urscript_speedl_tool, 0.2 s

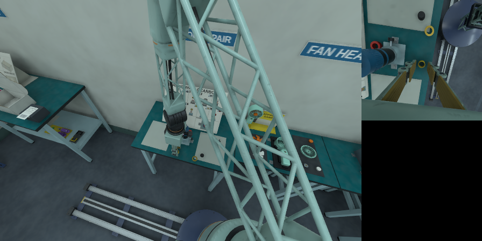R -25 821 399, 0 100 0, -28 0 -96, 42. Camera 864, 0 79 61, 100 0 0

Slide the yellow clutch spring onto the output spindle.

speedl(in_tool([0.000, 0.000, 0.060, 0.00, 0.00, 0.00]), a=5)
rq_move(194)
